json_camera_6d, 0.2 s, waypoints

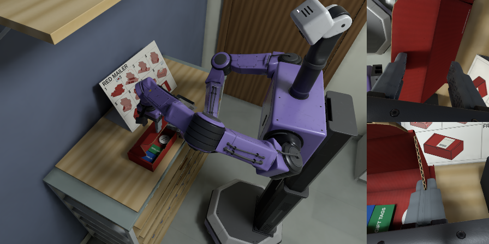R -68 16 1227, -85 -14 51, 44 -71 55, 2. L -135 16 1087, -2 64 77, -87 -39 30, 58. Base. Camera 1927, 2 -64 -77
{"right": {"position": [-0.068, 0.016, 1.227], "rotation": [-0.284, -0.693, -0.662, 0.443, -0.707, 0.551], "gripper": 0.002}, "left": {"position": [-0.135, 0.016, 1.087], "rotation": [-0.494, 0.663, -0.563, -0.869, -0.393, 0.300], "gripper": 0.058}, "base": [0.000, 0.000, 0.000]}

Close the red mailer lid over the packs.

{"right": {"position": [-0.069, 0.016, 1.226], "rotation": [-0.285, -0.696, -0.659, 0.441, -0.705, 0.555], "gripper": 0.000}, "left": {"position": [-0.134, 0.035, 1.108], "rotation": [-0.492, 0.663, -0.564, -0.870, -0.392, 0.298], "gripper": 0.058}, "base": [0.000, 0.000, 0.000]}
